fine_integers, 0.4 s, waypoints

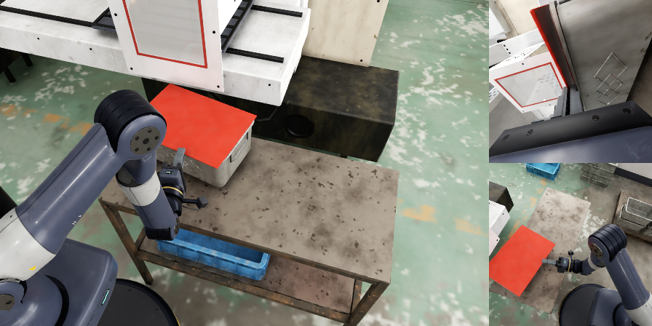R 186 493 145, -20 98 1, 0 1 -100, 4. Camera 559 -89 943, -19 59 -78, 95 30 -1
18569,49266,14496,-15549,-1629,1579,352

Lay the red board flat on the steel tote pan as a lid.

18710,49513,13896,-15510,-1534,1547,38
